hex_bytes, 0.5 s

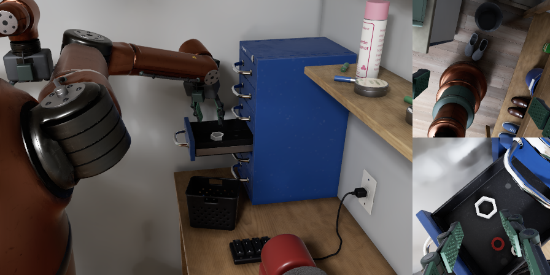R 3 538 1268, 15 88 45, 95 0 -31, 60. L -412 415 946, 0 100 0, 99 0 15, 138. Camera 823, -1 44 90, 100 2 0

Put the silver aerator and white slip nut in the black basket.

820889AF8800800800912800800800800800800000
